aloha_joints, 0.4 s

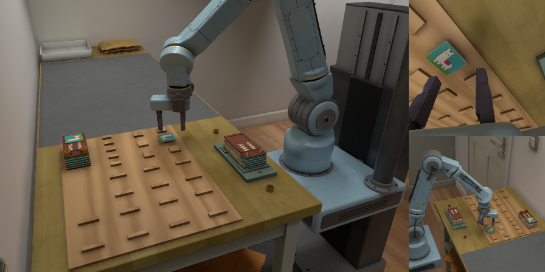R joints 2 14 -12 121 -9 53 -97, 445 -83 837, 0 0 -100, -92 40 0, 50. Torso joints 334. Camera 714 749 1247, -34 -83 -45, -92 38 -1
[0.037, 0.250, -0.208, 2.106, -0.165, 0.920, -1.699, 0.70, 0.334]

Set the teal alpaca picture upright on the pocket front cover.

[0.115, 0.298, -0.180, 2.070, -0.165, 0.904, -2.102, 0.70, 0.334]
